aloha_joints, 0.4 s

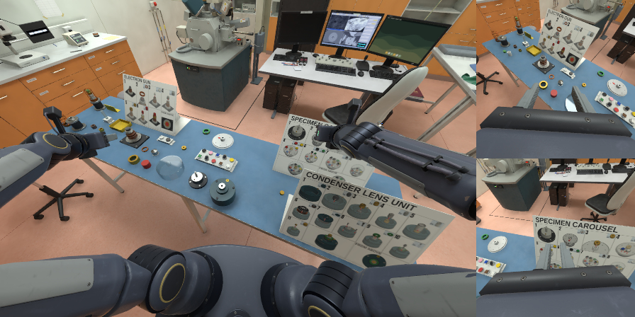R joints -45 3 -43 115 -63 14 -131, 536 -251 331, 82 0 -57, 0 -100 0, 18. L joints -8 -13 -44 111 -1 15 150, 414 523 332, 77 28 -58, 35 -94 0, 66. Torso joints 570. Base. Camera 49 7 729, 63 7 -77, 11 -99 0
[-0.148, -0.226, -0.775, 1.940, -0.025, 0.256, 2.625, 0.60, -0.783, 0.058, -0.745, 2.008, -1.091, 0.236, -2.293, 0.16, 0.570, 0.000, 0.000, 0.000]

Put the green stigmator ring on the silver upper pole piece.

[-0.147, -0.224, -0.773, 1.940, -0.025, 0.256, 2.627, 0.60, -0.783, 0.059, -0.745, 2.007, -1.089, 0.235, -2.295, 0.16, 0.570, -0.020, 0.041, -0.155]
